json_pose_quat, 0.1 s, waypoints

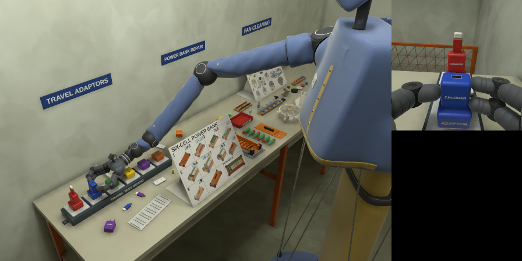R 1092 61 104, 62 74 -26, 77 -64 -1, 38, tips 0 -32 158, 15 28 160, -15 28 160. Base. Camera 530 1182 1134, 7 -84 -54, -100 -7 -1
{"arm": {"position": [1.092, 0.061, 0.104], "rotation": [0.260, -0.722, -0.333, -0.548], "gripper": 0.038, "thumb": [0.000, -0.032, 0.158], "index": [0.015, 0.028, 0.160], "middle": [-0.015, 0.028, 0.160]}, "base": [0.000, 0.000, 0.000]}

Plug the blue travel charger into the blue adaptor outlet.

{"arm": {"position": [1.091, 0.061, 0.103], "rotation": [0.264, -0.718, -0.338, -0.548], "gripper": 0.040, "thumb": [0.000, -0.035, 0.158], "index": [0.015, 0.030, 0.160], "middle": [-0.015, 0.030, 0.160]}}
